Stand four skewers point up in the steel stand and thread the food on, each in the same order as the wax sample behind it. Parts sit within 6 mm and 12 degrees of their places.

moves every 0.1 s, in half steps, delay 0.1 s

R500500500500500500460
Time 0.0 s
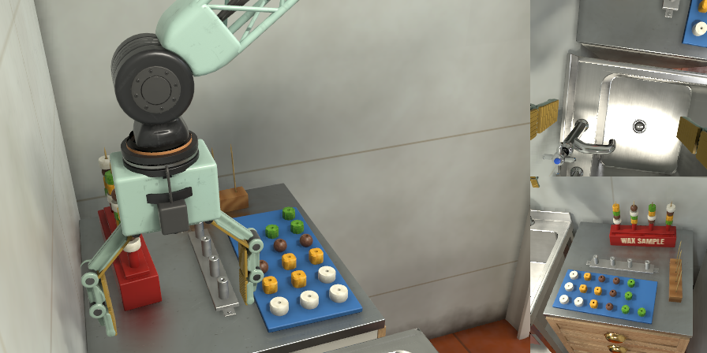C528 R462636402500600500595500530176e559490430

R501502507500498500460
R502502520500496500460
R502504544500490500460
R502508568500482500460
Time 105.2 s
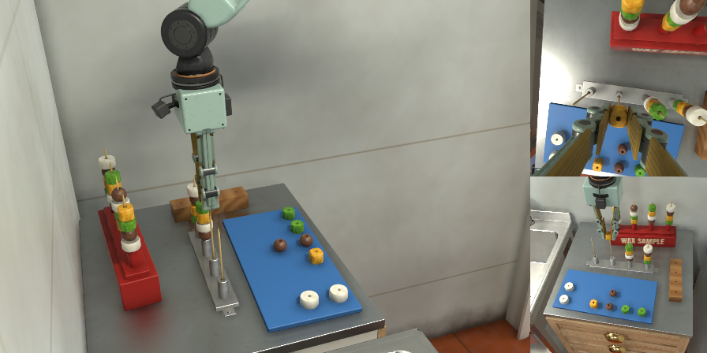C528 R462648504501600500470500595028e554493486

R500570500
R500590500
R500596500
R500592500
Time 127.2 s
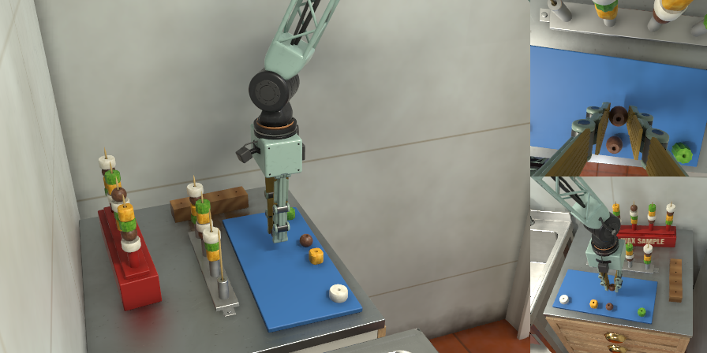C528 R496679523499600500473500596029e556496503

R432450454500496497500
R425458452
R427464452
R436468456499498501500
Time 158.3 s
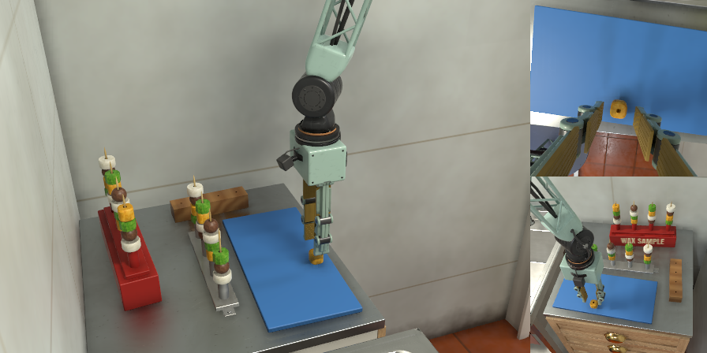C528 R518682513500600500472500596051e562488499

R500542500
R500538500
R500528500
R500512500
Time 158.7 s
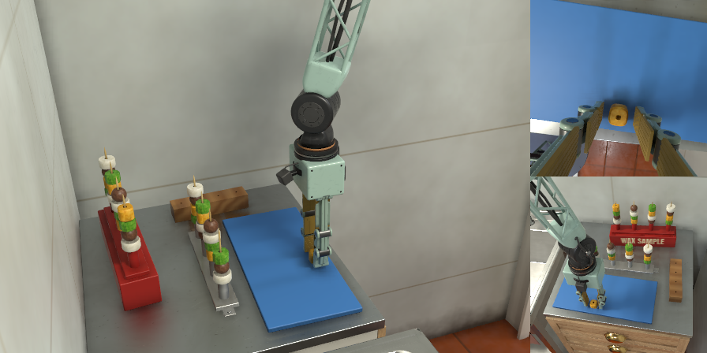C528 R518690513501600500472500596051e557494500

hold
hold
R500500500500500500473
hold
hold
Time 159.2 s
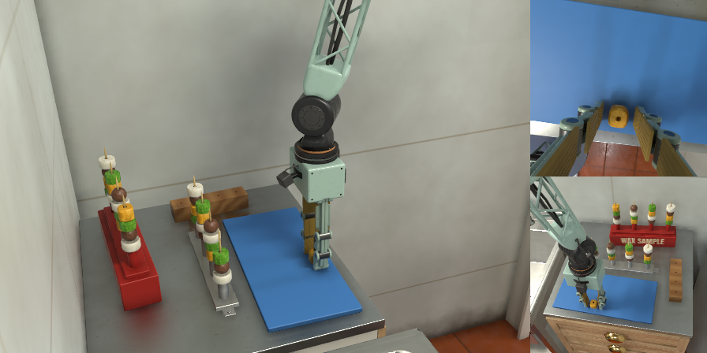C528 R518691513500600500472500596051e556495501

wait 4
R500500500500500500494
hold
hold
hold
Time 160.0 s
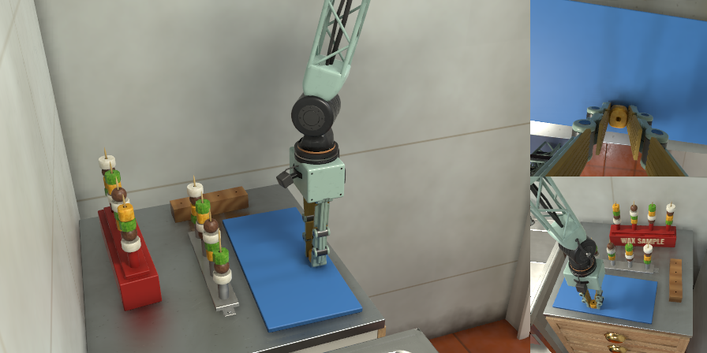C528 R518691513500600500472500596028e556495501

hold
R500488500
R499470499
R492444494
R481428488
R457428474
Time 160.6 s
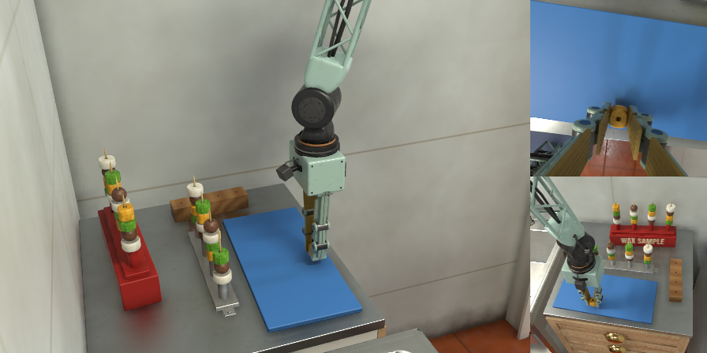C528 R517685513500600500472500596028e560491499

R434442460
R418456450499498499500
R412462447
R412466447500498503500
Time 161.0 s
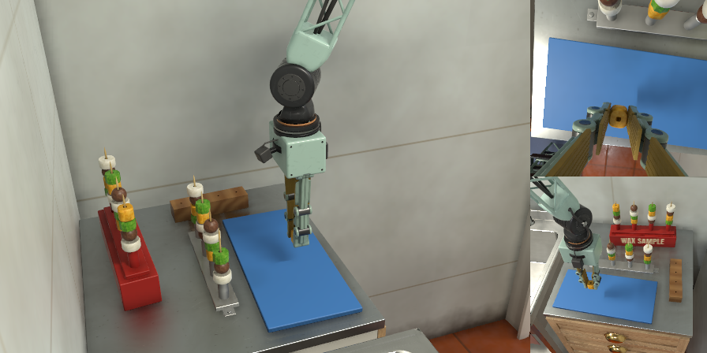C528 R505672505501600500472500596028e563485490

R414468446500498503500
R418468448
R426470454497498503500
R445480466
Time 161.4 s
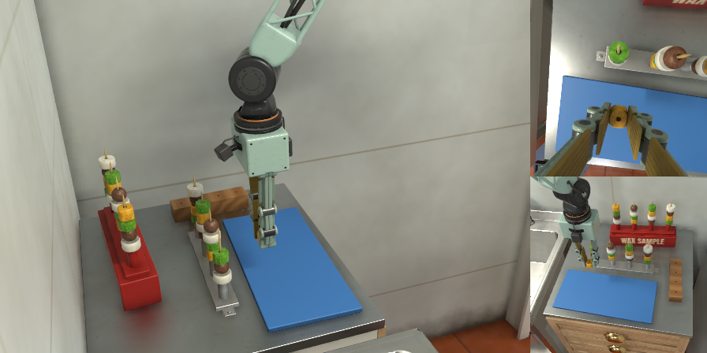C528 R488664494502600501471499596028e559487481

R466488480
R483496491
R494498497
hold
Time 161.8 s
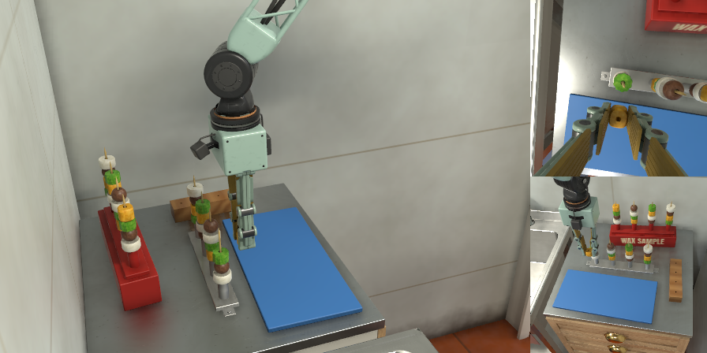C528 R480661489501600500470500595028e557489478

hold
R499490499
R496478498
R493454498
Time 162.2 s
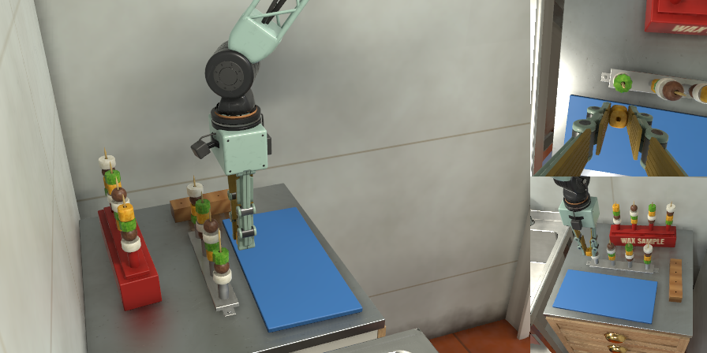C528 R479661489500600500470500595028e558488478

R487438498
R483432496
R475440493
R461466489
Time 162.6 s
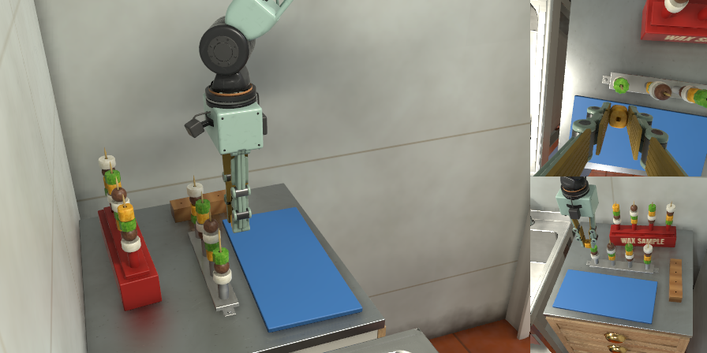C528 R477649488500600500470500595028e563483477

R453488486
R461512489
R476524495
R490528498
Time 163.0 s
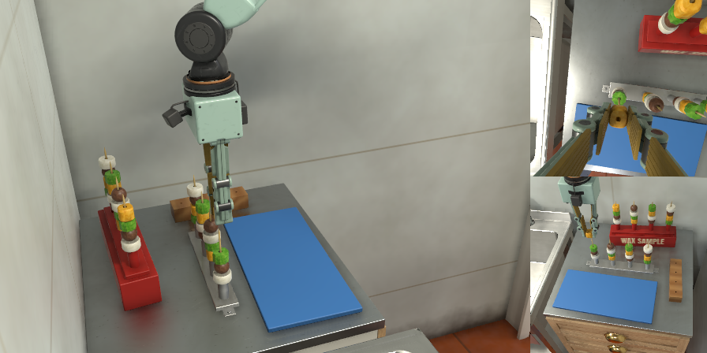C528 R469645486502600500470501595028e559486476

R499530499
R500538497
R499546499
R497552500
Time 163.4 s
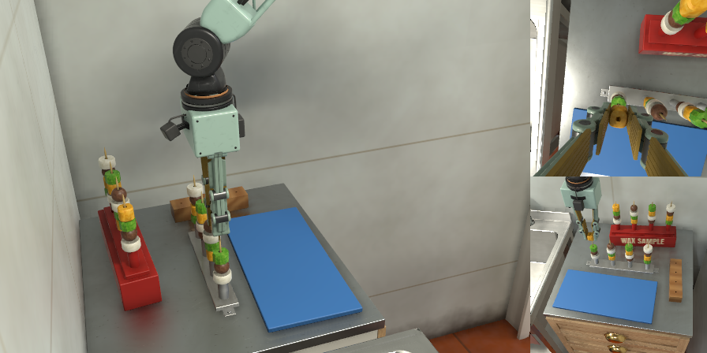C528 R468651485501600500470501595028e556489476

R500552500
R500538500
R500522500501500501511
R501508499
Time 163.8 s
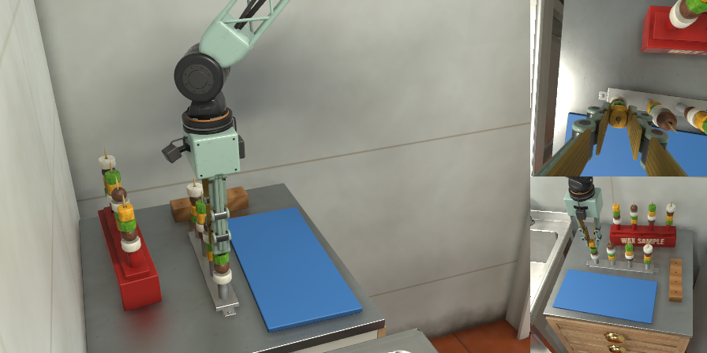C528 R467661485501600500470501595028e551495476

hold
R500500500
hold
hold
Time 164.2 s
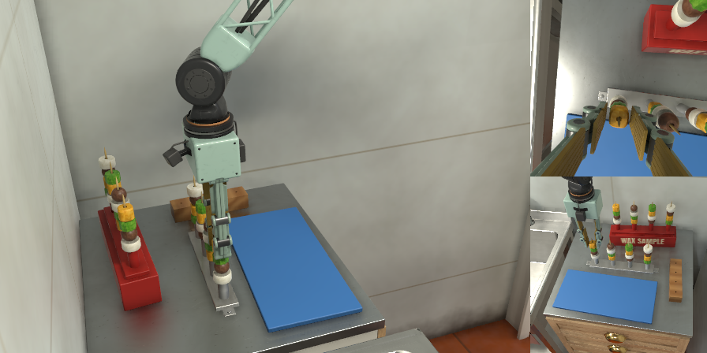C528 R468663485500600500470500595039e551495476

R511500503
R528500507
R553496517
R574488522500500500540
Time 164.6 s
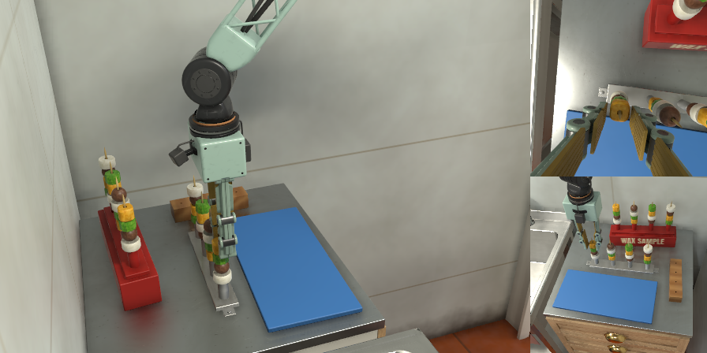C528 R471663486500600500470500595039e552494477

R584470527499500501540
R585452526500500500540
R577442522500500497532
R566444519
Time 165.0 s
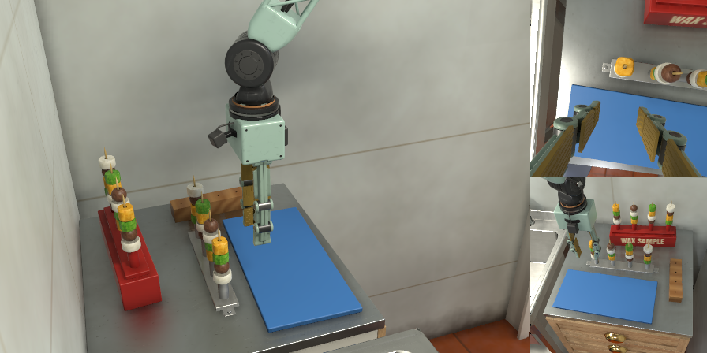C528 R488656492498600500470499595069e564483480

R546460515
R528476510
R511488503
hold
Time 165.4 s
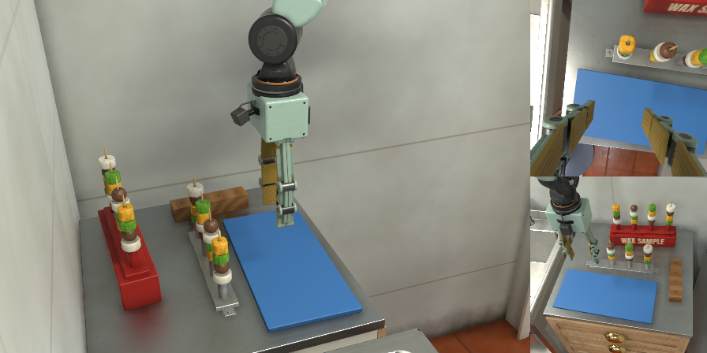C528 R497648495498600500470500595080e574474481

hold
R499502499
hold
hold
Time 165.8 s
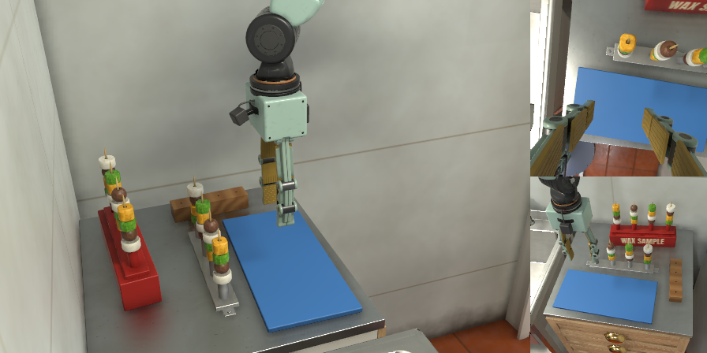C528 R497648495500600500470500595080e574475481

hold
hold
hold
hold
